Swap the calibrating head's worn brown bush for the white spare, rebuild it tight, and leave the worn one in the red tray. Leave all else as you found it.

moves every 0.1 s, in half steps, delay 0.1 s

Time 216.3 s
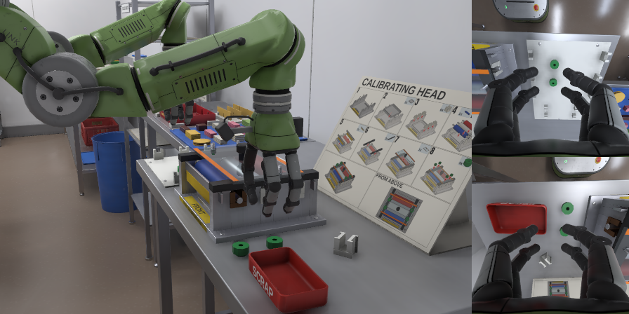C516 R515570430500600501462499593037t518473647i518527646m482526646r482473647e440523415 L461558546501600500462500593038t518527646i518473646m482473646r482527646e397517509

R532468488 L577494407
R515482491 L579500405
R504492497 L579498405
R500496500 L581498405
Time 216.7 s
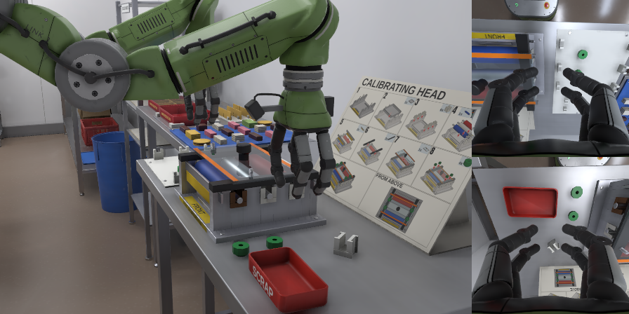C516 R523562427500600501462499593037t518473647i518527646m482526646r482473647e449518415 L479556527499600501462499593038t518527646i518473646m482473646r482527646e407516508

L581500405
L581500405
L574504414
L559514431
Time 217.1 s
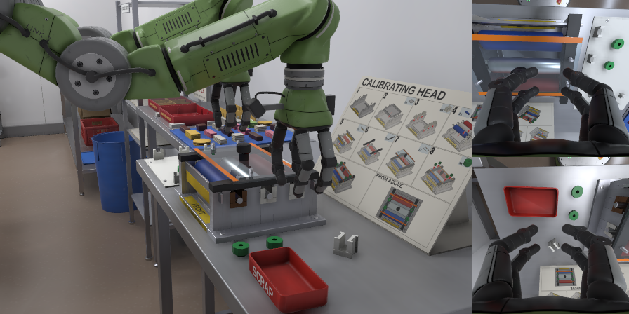C516 R524562427500600501462500593037t518473647i518527646m482526646r482473647e449518416 L497556506499600501462499593038t518527646i518473646m482473646r482527646e423515504

L537526455
L513534481
L500534498t500495500i500504500m500504500r500495500
L496520503
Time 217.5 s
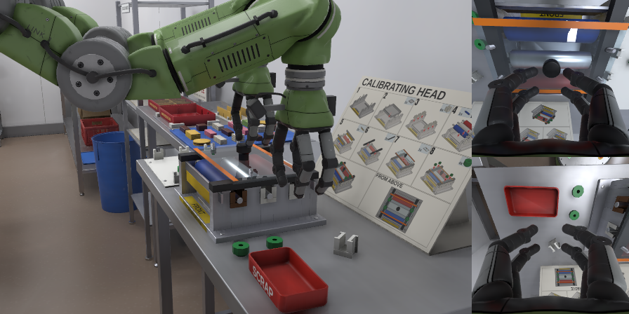C516 R524562427500600501462499593037t518473647i518527646m482526646r482473647e449518416 L506561495499600500462499593038t518527646i518473646m482473646r482527646e431515500

L496508503i500504500m500504500r500495500
Lt500501500i500504500m500504500r500495500
Li500504500m500504500r500495500
Li500504500m500504500r500495500
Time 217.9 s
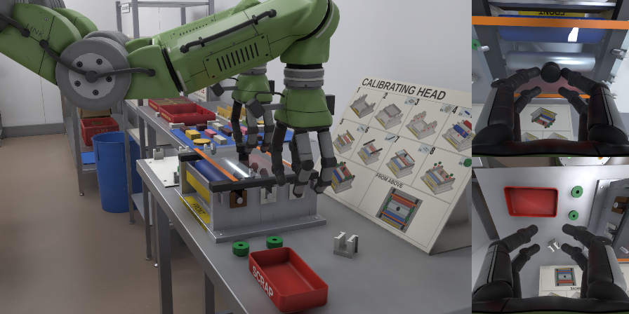C516 R524562427500600501462500593037t518473647i518527646m482526646r482473647e449518416 L506564495500600500462500593030t518523647i518477646m482477646r482522646e430517500

Li500504500m500504500r500495500
Li500499500m500504500r500495500
R496498501 Lm500504500r500495500
Lm500504500r500495500
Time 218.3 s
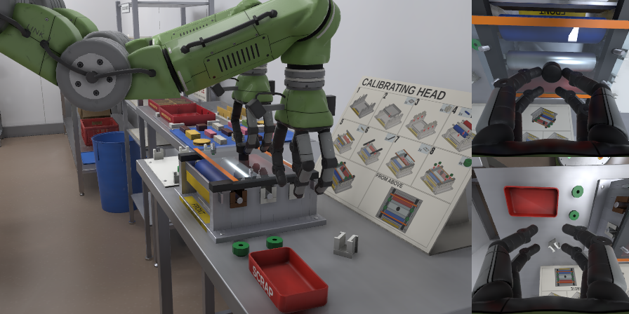C516 R524562427500600501462499593037t518473647i518527646m482526646r482473647e449518416 L506564495500600500462500593029t518525647i518479647m482482646r482516647e430517500

Lm500504500r500495500
Lm500504500r500495500
Lm500504500r500495500
Lm500504500r500495500
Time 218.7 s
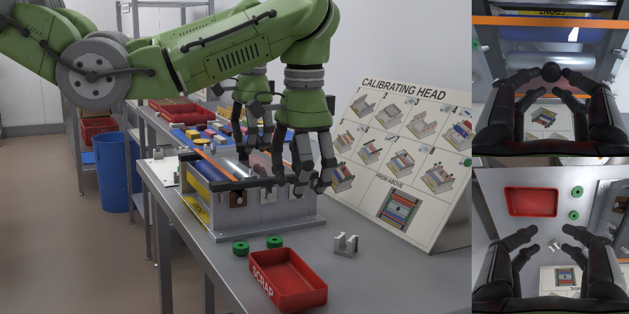C516 R524562427500600501462499593037t518473647i518527646m482526646r482473647e449518416 L506564495500600500462500593031t518525647i518478647m482487646r482510647e430517500

Lm500504500r500495500
Lm500504500r500497500
Lm500504500
Lm500505500
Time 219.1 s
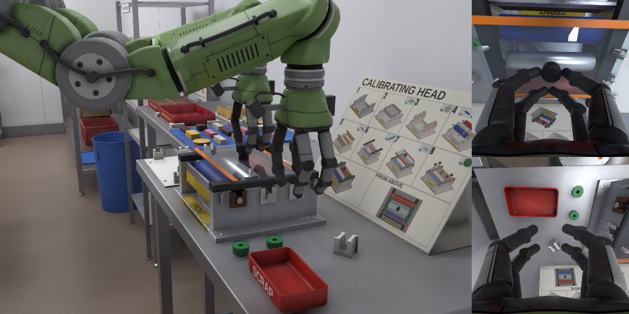C516 R524562427500600501462499593037t518473647i518527646m482526646r482473647e449518416 L506564495500600500462500593031t518525646i518478646m482491647r482505647e430517500

Lt500495499i500507498m500507497r500492496
Lt500482494i500526490m500524486r500474485
Lt500497500i500499500m500503499r500499499
Lt500490497i500515495m500516492r500484492
Lt500478491i500531485m500532480r500468479
Lt500468483i500544473m500543466r500457465
